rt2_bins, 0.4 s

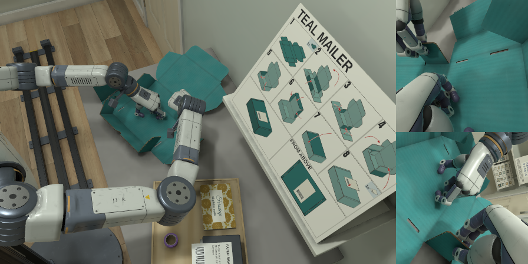R 654 -58 74, 45 4 -89, -9 100 -1, 0, tips 15 40 124, 23 53 125, 5 52 125, -10 42 56, -22 42 51. L 572 52 -1, 1 0 -100, -56 83 -1, 28, tips 20 -16 107, 16 -75 108, 6 -44 74, -10 -40 66, -21 -39 60. Base. Camera 170 -659 1096, 37 41 -83, 74 -67 0

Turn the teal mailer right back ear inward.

0 101 127 119 128 128 128 255 128 128 128 128 128 128 128 128 128 128 128 128 128 128 128 128 128 128 128 128 128 170 126 127 128 128 128 128 128 128 128 128 128 128 128 128 128 128 128 128
